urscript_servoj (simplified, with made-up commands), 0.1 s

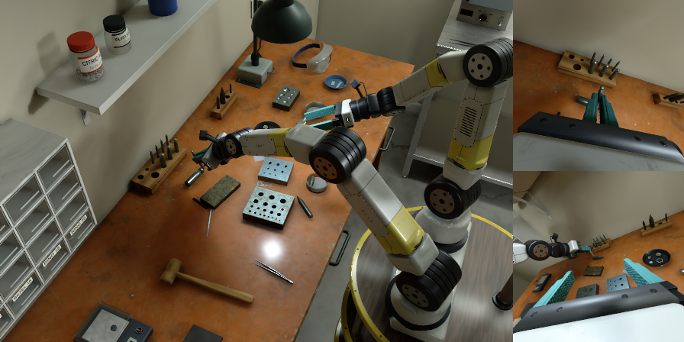R joints 21 -2 -9 142 106 45 54, 552 -222 225, 86 36 -37, 24 -91 -33, 110. L joints -18 43 -4 83 -20 11 -150, 843 -34 119, 69 -19 -70, -8 -98 18, 8. Camera 173 978 1338, 29 -62 -73, -91 -42 0
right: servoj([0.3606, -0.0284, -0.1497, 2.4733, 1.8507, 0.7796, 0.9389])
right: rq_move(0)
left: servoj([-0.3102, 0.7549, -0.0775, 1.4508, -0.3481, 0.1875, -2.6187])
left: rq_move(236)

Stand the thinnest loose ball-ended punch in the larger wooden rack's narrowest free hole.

left: servoj([-0.3884, 0.8130, -0.2325, 1.4375, -0.3914, 0.0097, -2.5826])
left: rq_move(255)
